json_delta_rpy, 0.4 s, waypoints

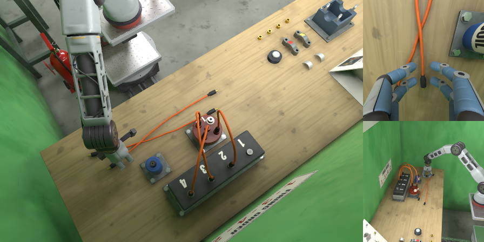R 857 -337 36, 1 -3 -100, 99 11 0, 28, tips 18 -22 146, 18 22 146, -18 22 147, -18 -22 146. Base. Camera 1145 -248 926, -29 18 -94, 56 83 -2

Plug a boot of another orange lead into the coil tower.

{"arm": {"position": {"x": -1.0, "y": 1.7, "z": -10.8}, "rotation": {"roll": 0.8, "pitch": 0.2, "yaw": 0.2}, "index": {"index_x": 0.0, "index_y": 0.1, "index_z": 0.0}, "middle": {"middle_x": 0.0, "middle_y": -0.8, "middle_z": 0.0}, "ring": {"ring_x": 0.0, "ring_y": -0.1, "ring_z": -0.1}}, "base": {"forward": 0.1, "left": 0.0, "turn_left": 0.0}}
